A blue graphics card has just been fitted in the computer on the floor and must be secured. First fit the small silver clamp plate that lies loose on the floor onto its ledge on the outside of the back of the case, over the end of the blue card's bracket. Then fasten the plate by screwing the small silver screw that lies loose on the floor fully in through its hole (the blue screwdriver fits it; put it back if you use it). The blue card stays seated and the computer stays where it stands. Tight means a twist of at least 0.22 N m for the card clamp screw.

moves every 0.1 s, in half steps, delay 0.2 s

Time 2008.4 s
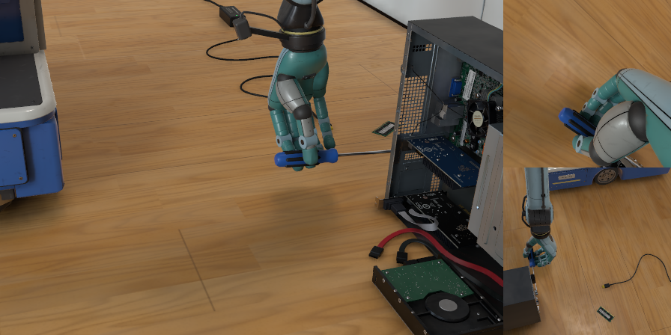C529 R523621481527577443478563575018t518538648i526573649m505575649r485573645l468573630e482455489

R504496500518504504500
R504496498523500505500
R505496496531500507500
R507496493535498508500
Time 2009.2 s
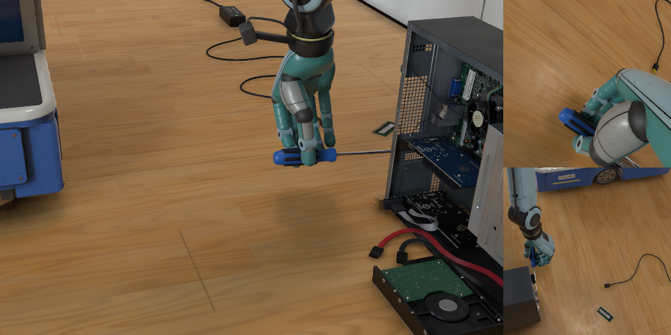C529 R523621481521589460476545586018t518538648i525573649m505575649r485573645l468573630e482455477

R503500499469494490500
R502502504470498488500
R502500508471500489500
R499502521480510490500
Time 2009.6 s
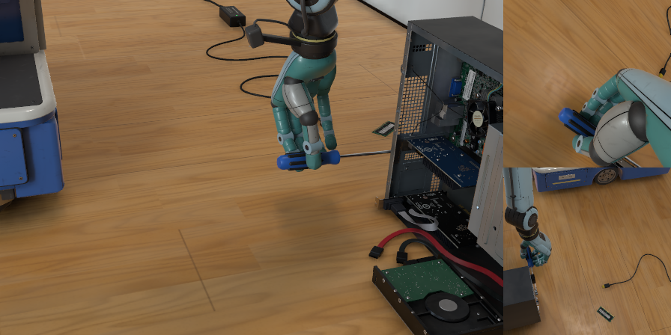C529 R524621478526584453471553579018t518538648i526573649m505575649r485573645l468573630e482455482

R496502533489520491500
R496502530500522496500
R499500521512516500500
R503498507518508504500
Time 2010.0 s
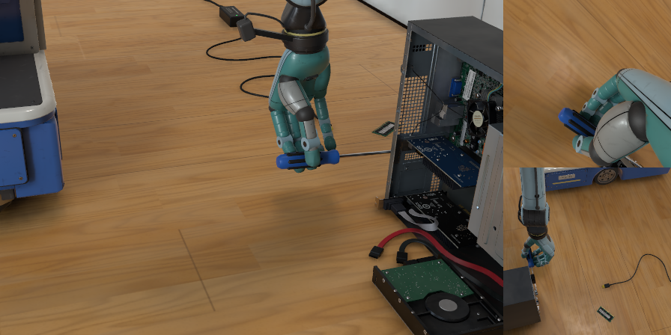C529 R524621480527578444477562575018t518538648i526573649m505575649r485573645l468573630e482455488

R504498500523502505500
R504496498531500507500
R506496494535498505500
R508502486531492500500
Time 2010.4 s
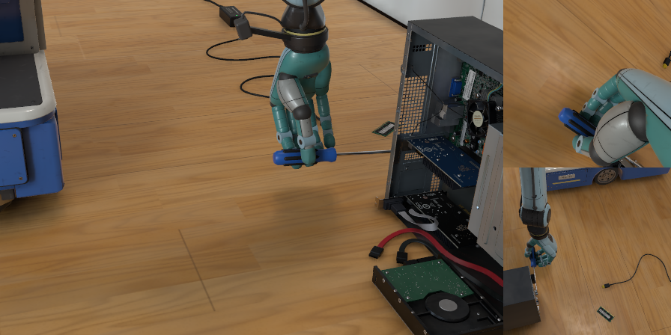C529 R523621482523583449480555581018t518538648i525573649m505575649r485573645l468573630e482455484

R509510482519488493500
R507512485497490489500
R504508493480494487500
R503504502474498489500
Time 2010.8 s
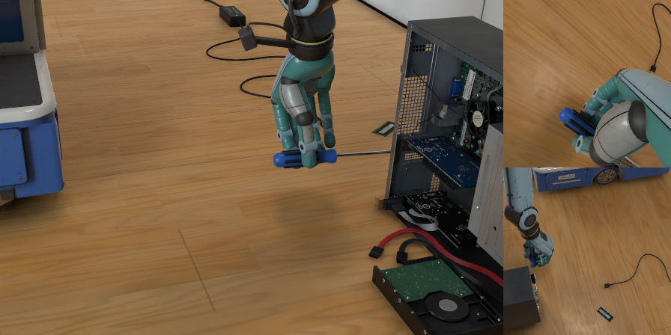C529 R523622481524589462476543587018t518538648i526573649m505575649r485573644l468573630e481456477

R502500504476500490500
R502498504479500492500
R502498501483500494500
R502500504483500494500
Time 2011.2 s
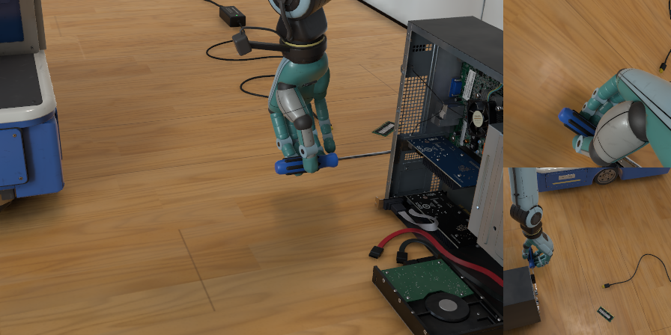C529 R524623480529583452478555581018t518538648i526573649m505575649r485573645l468573630e482456483

R505496508488502497500
R504488509489502503500
R505484508493502507500
Ri498490497m500495498r501496499
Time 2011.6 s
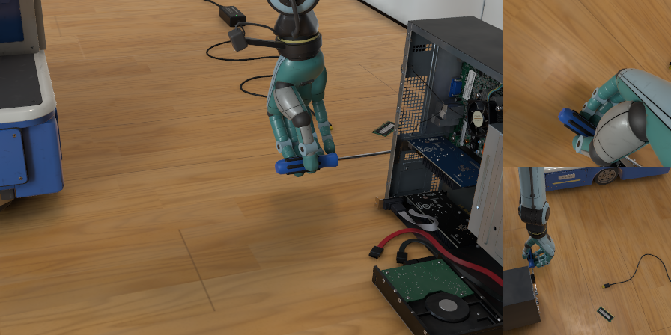C529 R524623480531578446479561576018t518538648i526573649m505575649r485573645l468573630e483456486

hold
hold
hold
hold
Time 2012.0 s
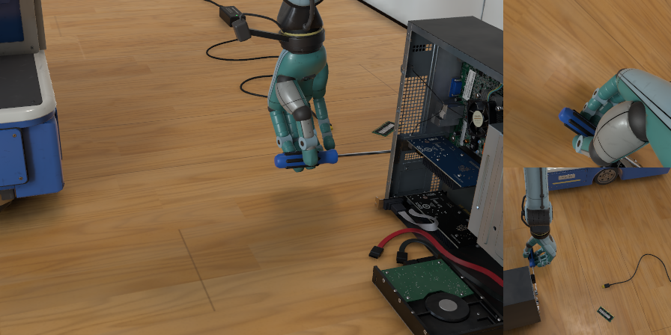C529 R523621480528578443477563575018t518538648i524573649m505575649r486573645l468573630e483455488

R505498508500506496500
R503500511502510497500
R501500510507510497500
R503498507512508500500
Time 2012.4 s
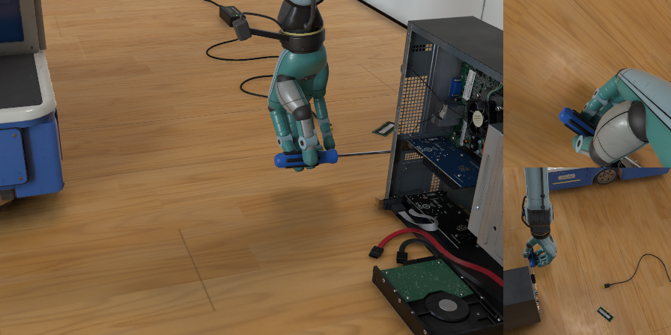C529 R523621481527578443479563575018t518538648i524573649m505575649r486573645l468573630e483455489

R504496500517504503500
R506496499520502503500
R505496496526500504500
R506496494534500507500
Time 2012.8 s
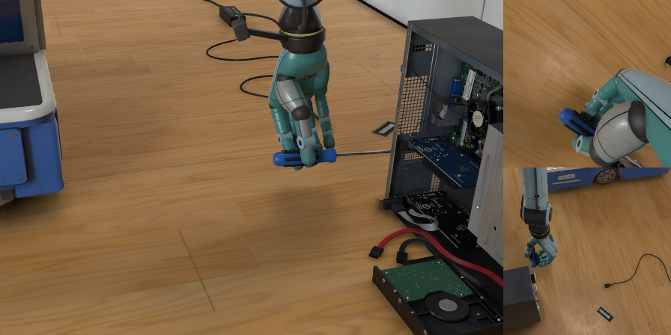C529 R523621482524582447480557580018t518538648i524573649m505575649r486573645l468573630e483454486

R510492487531494510500
R514486478521484511500
R513486475503480507500
R510490480482484498500
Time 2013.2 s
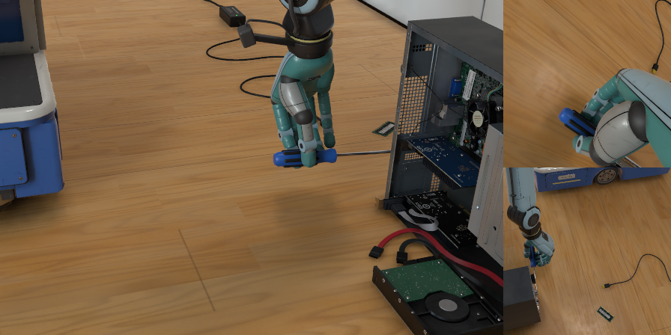C529 R523621481521589461476544586018t518538648i524573649m505575649r486573645l468573630e483455478

R507496493471492494500
R503500502467496489500
R501500506467498489500
R499504516475506487500
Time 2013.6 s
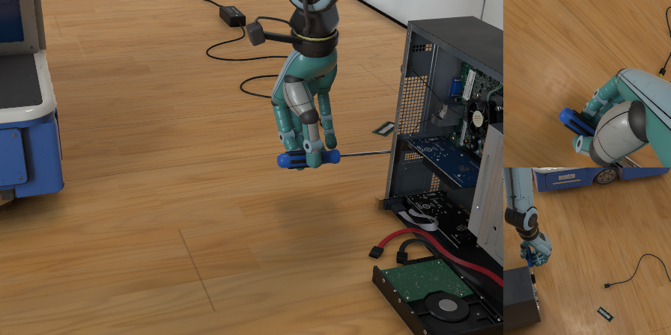C529 R524620478525585453470553579018t518538648i524573649m505575649r486573645l468573630e483454481

R498508529487518487500
R496510530499522490500
R498506522509516494500
R502500508514508499500
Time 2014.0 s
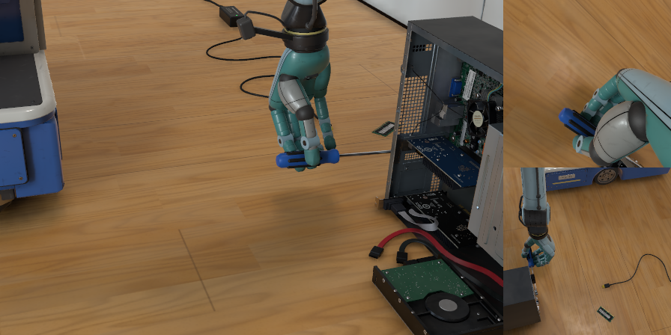C529 R523621480526578443478562575018t518538648i524573649m505575649r486573645l468573630e483455488

R504498500518504502500
R506496499523502505500
R507496497532500506500
R508490495534498509500
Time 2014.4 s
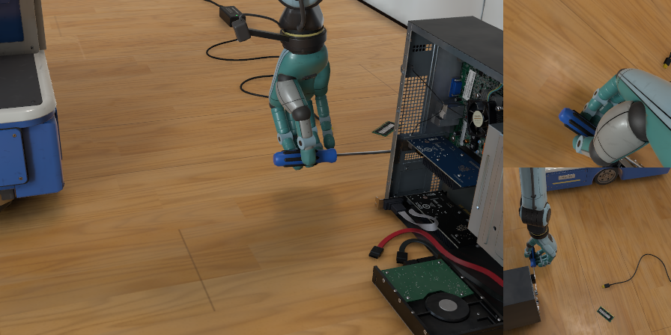C529 R523622482524582449480556581018t518538648i524573649m505575649r486573645l468573630e483455485

R510482495525496513500
R510478492508494514500
R508482495486496508500
R506490499471496501500
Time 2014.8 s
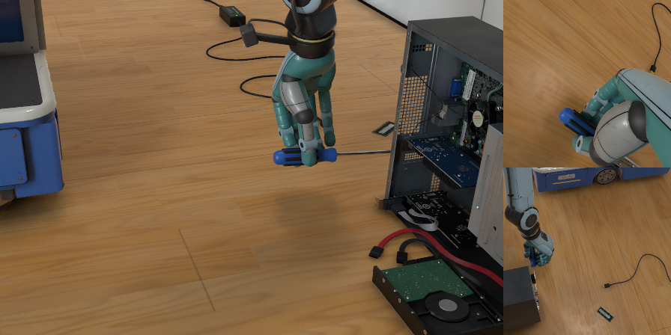C529 R523620481519590461476543587018t518538648i524573649m505575648r486573645l468573630e483454478

R503498502464498494500
R503502507464498490500
R504506505473498486500
R503512502486496484500
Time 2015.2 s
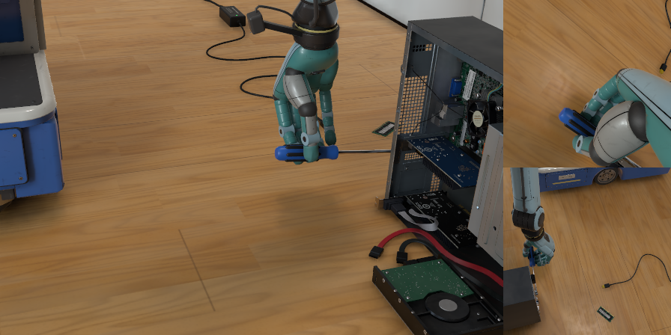C529 R524619480520583447474556579018t518538648i524573649m505575649r486573645l468573630e483454485

R503512499495496485500
hold
hold
hold
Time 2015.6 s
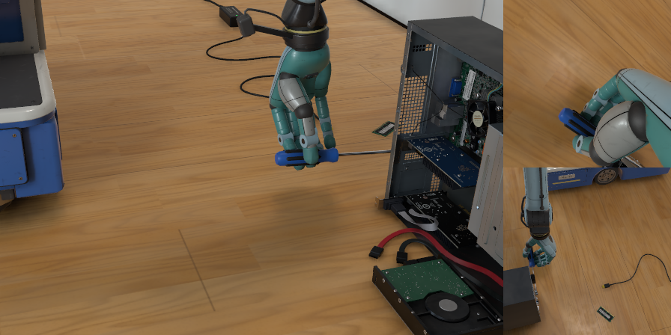C529 R524621480527578443477563575018t518538648i524573649m505575649r486573645l468573630e482455488

hold
R506492506499504502500
R505488510500508507500
R504486509506508509500
R505488503517506510500t499518494i501491497
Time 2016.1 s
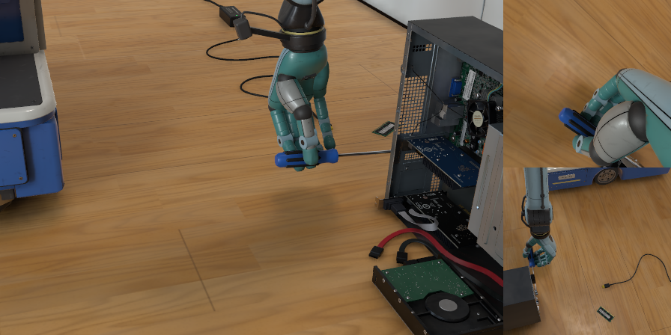C529 R523621480527578443477563574018t518538648i524573649m505575649r486573645l468573630e482455488

R506490499527504510500
R506492494534502509500
R507498493538500507500
R508510484533492497500
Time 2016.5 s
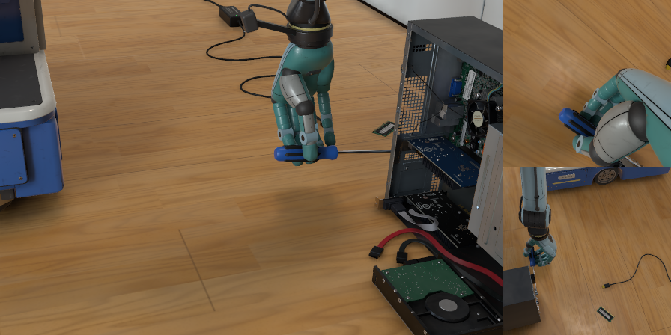C529 R523619481520583448476555580018t518538648i525573649m505575649r486573645l468573630e483454484

R508518479519486488500
R506518483497486482500
R504512490480492483500
R503506499473496486500
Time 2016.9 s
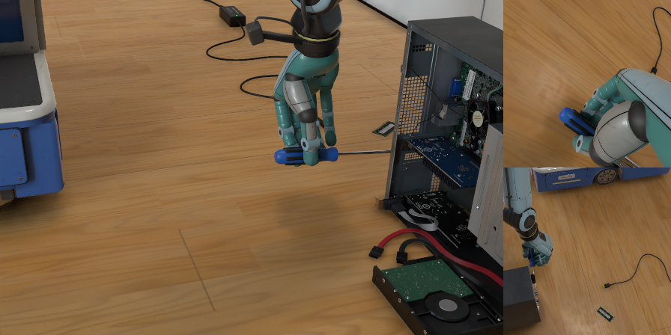C529 R524621480523590462473543586018t518538648i525573649m505575649r486573645l468573630e482456476

R502502504474500489500
R502500504477500491500
R501500506479502492500
R503494511483506497500
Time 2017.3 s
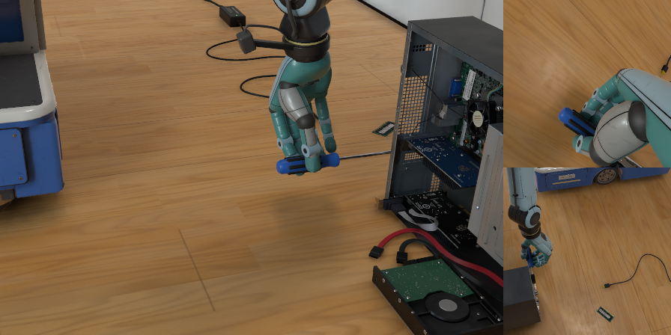C529 R524622478530583452474555579018t518538648i525573649m505575649r486573645l468573630e483455482

R502484523487512506500
R501478524494516513500
R502478515508514514500
R506484506519508512500
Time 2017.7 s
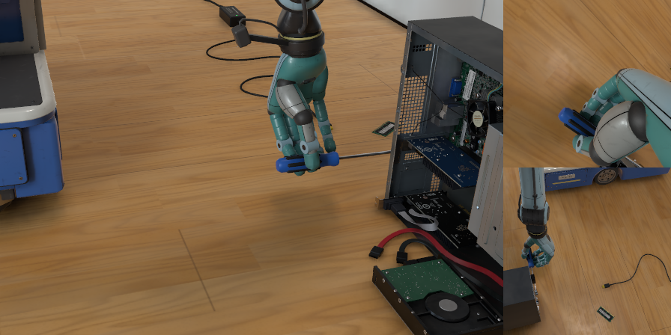C529 R524621480528578444477562575018t518538648i525573649m505575649r486573645l468573630e483454488

R506490499530504512500
R505494496536502510500
R505504496537502501500
R504516498527500491500
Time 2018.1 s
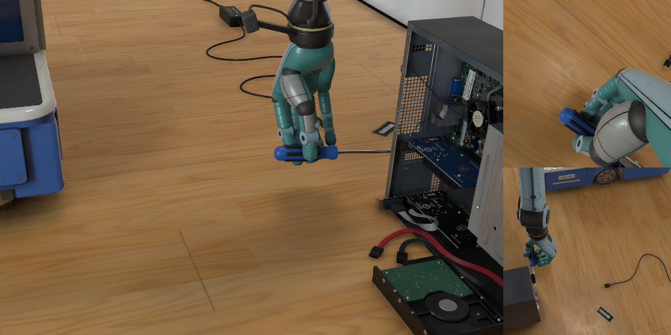C529 R523619481520584450476553581018t518538648i525573649m505575649r486573645l468573630e483454483

R503520499508500484500
R502516501484500483500
R501508503475502487500
R502502504474502489500
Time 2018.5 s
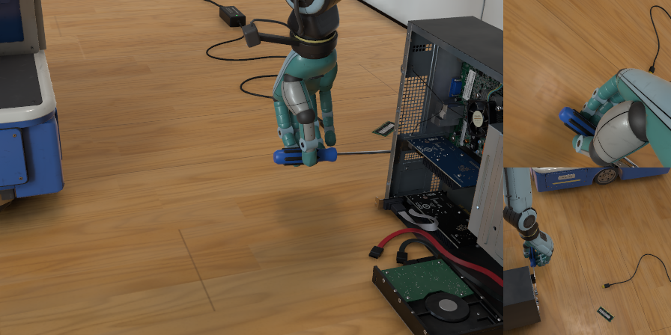C529 R523622481522589460478544587018t518538648i525574649m505575649r486573645l468573630e483455479

R501500506479502492500
R502500504481500493500
R502500504483500494500
R505498503484498495500
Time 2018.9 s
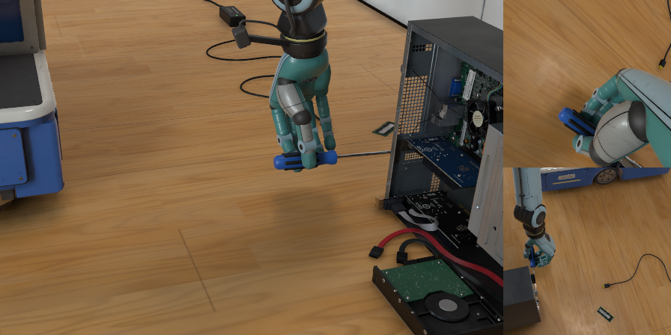C529 R523622481526582449481556581018t518538648i525573649m505575649r486573645l468573630e483455485

R506492499488496500500
R508488495492494505500
hold
R508492495498496503500
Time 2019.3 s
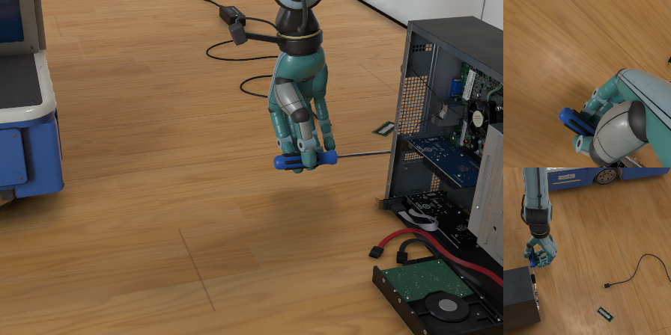C529 R523622481528578444480562576018t518538647i525573649m505575649r486573645l468573630e483455488

R506496499
hold
hold
R498498499
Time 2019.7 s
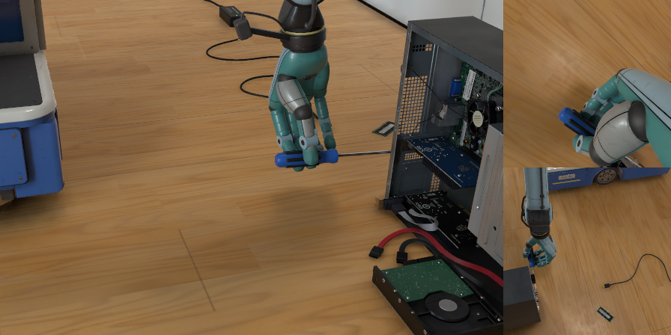C529 R524621480527578443477563575018t518538647i525573649m505575649r486573645l468573630e483455488

R489496498500500500500
R471492501505504508500
R452488506512506519500
R444490508520506524500
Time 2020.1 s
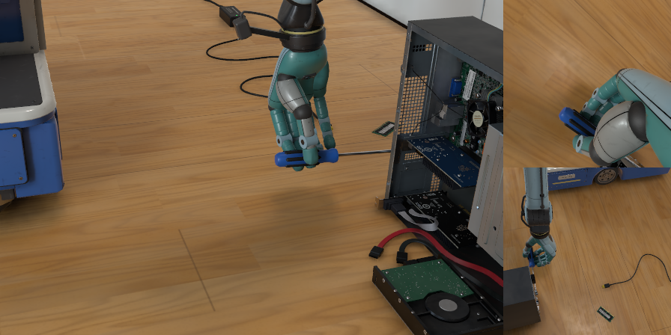C529 R523620480527578443477562575018t518538647i525574649m505575649r486573645l468573630e483454488

R450492509529504522500
R459498510538502519500
R466502510544502516500
R469506509547502515500
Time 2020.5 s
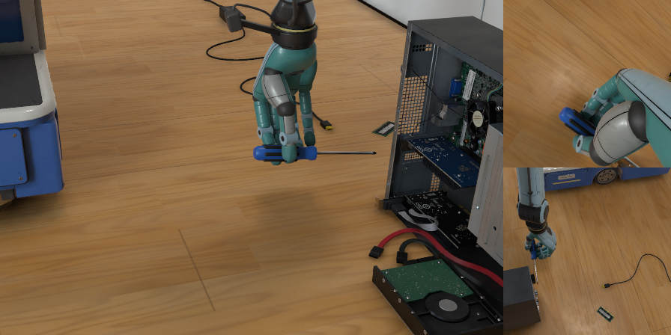C529 R514620481516587453472550582018t518538647i525574649m505575649r486573645l468573630e484451483

R470508507548502513500
R468520511548500511500
R469534516546500505500
R469550521545502500500
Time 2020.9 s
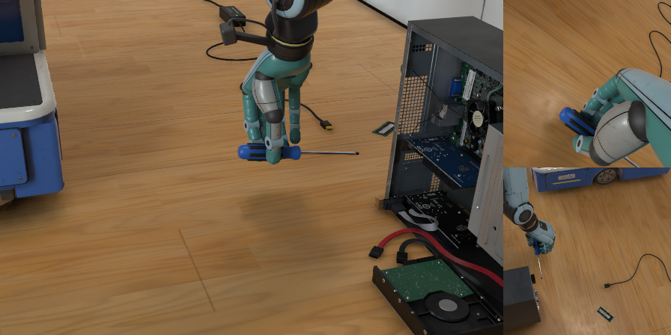C529 R509621484509596475470527591018t518538647i525574649m505575649r486573645l468573630e483454473

R466560524542502497500
R470564522535502496500
R477564519528502496500e465590473
R484560511519502495500e459584482
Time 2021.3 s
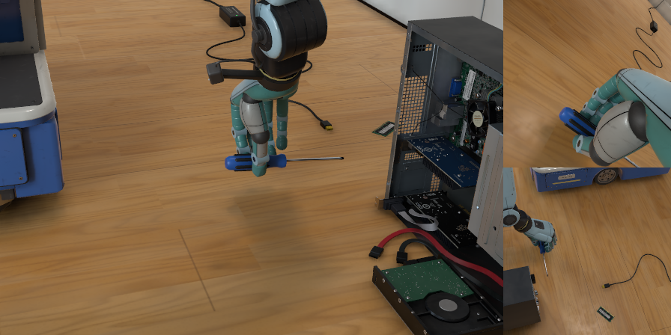C529 R504629488508600496470506595018t518538647i525574649m505575649r486573645l468573630e480466466

R489554507
R493544503507500497500
Rt500517495r499496498
hold
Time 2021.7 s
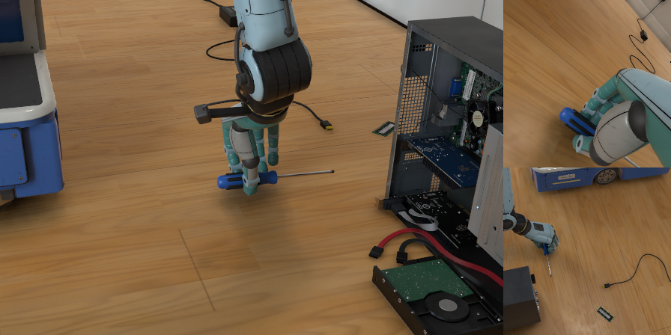C529 R502638490510599504471499596018t518538647i525574649m505575649r486573645l468573630e475478464

hold
hold
hold
R500502500
R500504500
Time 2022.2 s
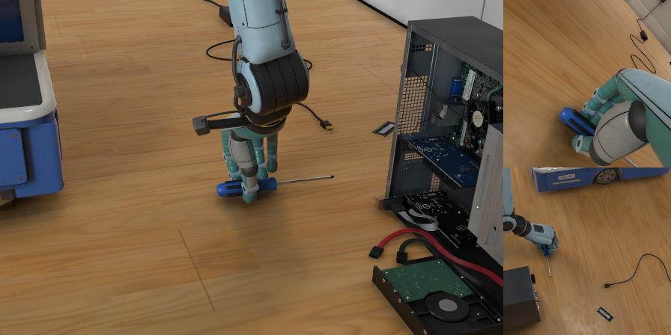C529 R502640490510599505471498596018t518538648i525574649m505574648r485572644l468573630e474480463

hold
hold
R500500500
hold
hold
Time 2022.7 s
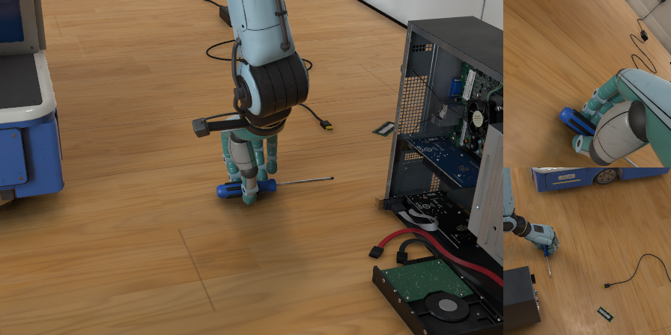C529 R502641490510599505471498596018t518538648i525574649m505574648r485572644l468573630e474481464

R500500500t499509498i500495499m500498499r500499500
Rt499500500i500499500m500499500r500499500
Rt500499500i500501500m500501500r500501500l500501500
hold
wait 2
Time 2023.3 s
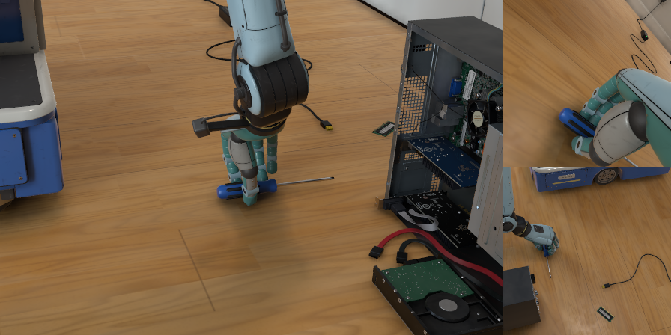C529 R502641490511599505471498596022t518536648i525575649m505576649r485573644l468573630e474481464

hold
Rt500499500i500502500m500502500r500502500l500503500
Rt500494500i500507500m500507500r500508500l500508500
Rt500492500i500509500m500508500r500509500l500510500
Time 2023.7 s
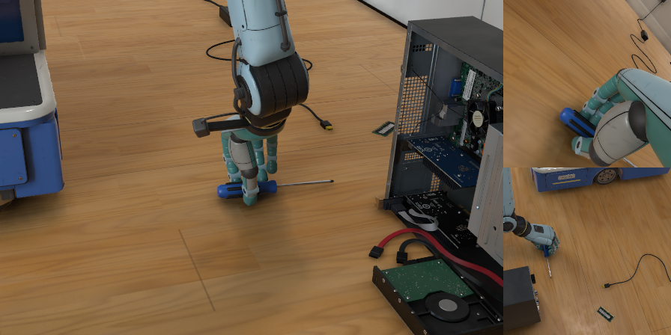C529 R502641490511599505471499596023t518536648i525576649m505576649r485574644l468574630e474481464

Rt500491500i500506500m500505500l500509500
Ri500501500m500501500l500505500
Rt500499500
Rt500502500r501501501
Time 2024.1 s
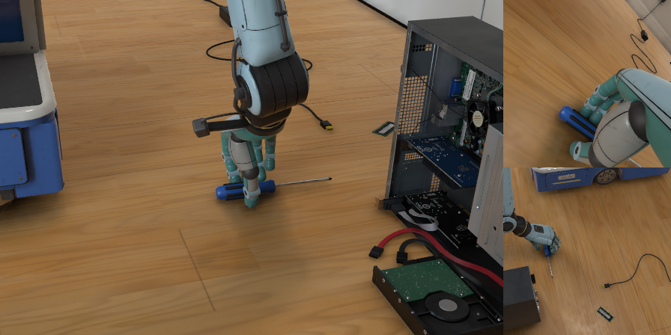C529 R502641490511599505471498596039t518527648i525583649m505583649r485582644l467585630e474481464

hold
Rt500502500
Rt500502500
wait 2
R500488500
R500476500499500502500
R502464501494498513500
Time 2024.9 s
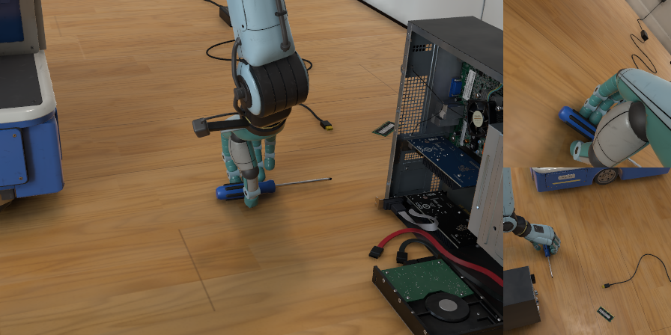C529 R502640490510599505471498596036t518529648i525583649m505583649r485584645l467586630e474481464

R503458502491496523500t500499500
R505466503491496523500
hold
hold
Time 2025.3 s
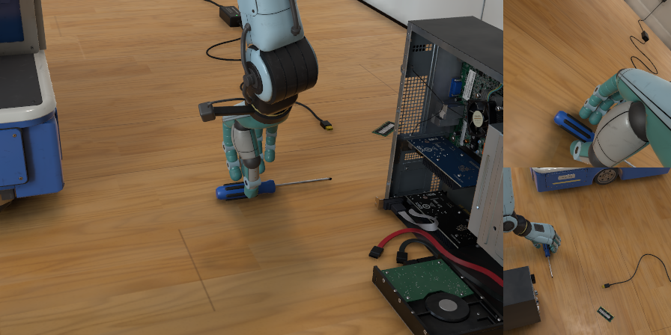C529 R502635490503600502470499595036t518529648i525583649m505583649r485584645l467586630e476476465

R500498500
hold
hold
R492500516498504499500
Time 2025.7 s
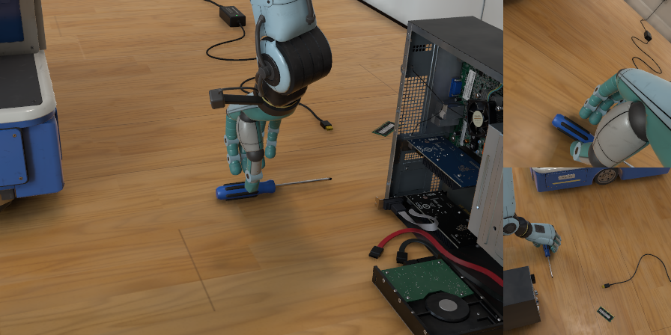C529 R502634490499600500469500595036t518529648i525583649m505583649r485584645l467586630e476476466

R486500534498506499500
R480500548
R478500550500504500500
R484502537
R488506523
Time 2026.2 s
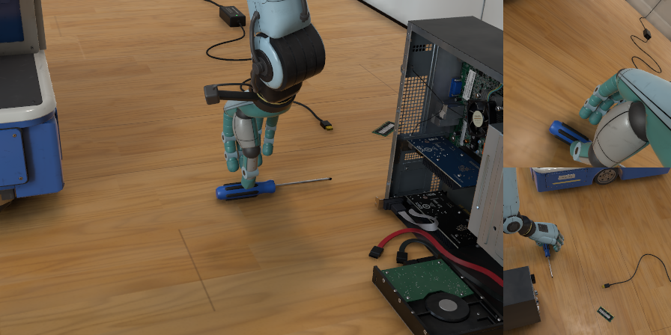C529 R500634495500600499471501596036t518529648i525583649m505583649r485584645l467586630e477474470

hold
hold
hold
hold
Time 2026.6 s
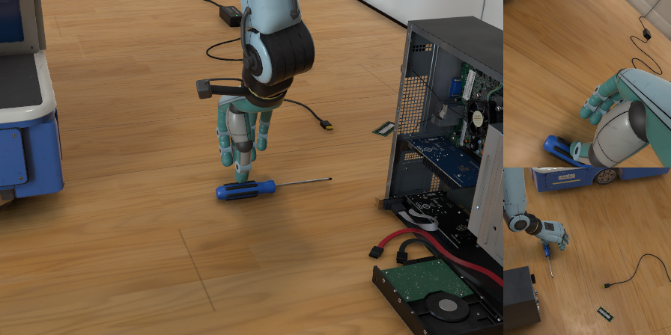C529 R498635499500600499472500596036t518529648i525583649m505583649r485584645l467586630e477474472

hold
R500502500
R500504500
R500506500
R500506500
R500500500
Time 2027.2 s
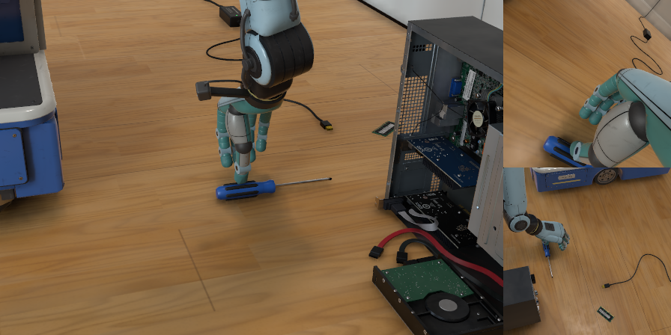C529 R498635499500600500472500596036t518529648i525583649m505583649r485584645l467586630e476475472

hold
Rt499500500
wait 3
R501500498
R503500495
R505500489501500498500
R504500486
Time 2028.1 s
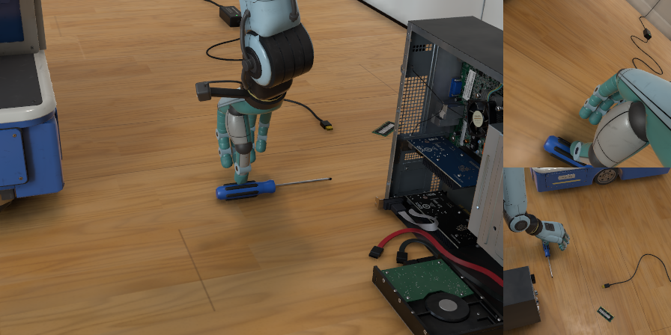C529 R498635499500600500472500596036t518529648i525583649m505583649r485584645l467586630e476475472

R505500484
R503500488
hold
Rt500499500
